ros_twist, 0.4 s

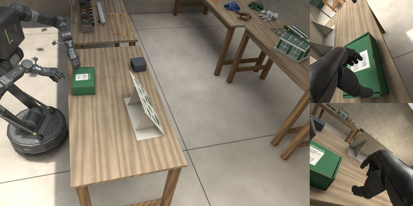R 417 -180 195, 46 11 -88, 87 12 47, 32, tips 15 14 125, 15 79 125, 7 43 74, -10 40 66, -22 39 60. L 432 57 150, 3 8 -100, -50 87 5, 78, tips 15 0 125, 21 -94 125, 4 -93 125, -12 -94 122, -27 -95 107. Base. Camera 1044 -1487 1324, 2 72 -70, 99 5 9

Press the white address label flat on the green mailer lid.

right_twist: {linear: {x: -0.002, y: 0.003, z: 0.003}, angular: {x: 0.01, y: 0.00, z: 0.00}}
right_gripper: {position: 0.032}
right_thumb: {thumb_x: 0.000, thumb_y: 0.000, thumb_z: 0.000}
right_index: {index_x: 0.000, index_y: 0.000, index_z: 0.000}
right_middle: {middle_x: 0.000, middle_y: 0.000, middle_z: 0.000}
right_ring: {ring_x: 0.000, ring_y: 0.000, ring_z: 0.000}
right_little: {little_x: 0.000, little_y: 0.000, little_z: 0.000}
left_twist: {linear: {x: -0.135, y: 0.139, z: 0.091}, angular: {x: -0.12, y: 0.08, z: 0.13}}
left_gripper: {position: 0.078}
left_thumb: {thumb_x: 0.000, thumb_y: 0.000, thumb_z: 0.000}
left_index: {index_x: 0.000, index_y: 0.000, index_z: 0.000}
left_middle: {middle_x: 0.000, middle_y: 0.000, middle_z: 0.000}
left_ring: {ring_x: 0.000, ring_y: 0.000, ring_z: 0.000}
left_little: {little_x: 0.000, little_y: 0.000, little_z: 0.000}
cmd_vel: {linear: {x: 0.000, y: 0.000}, angular: {z: 0.000}}
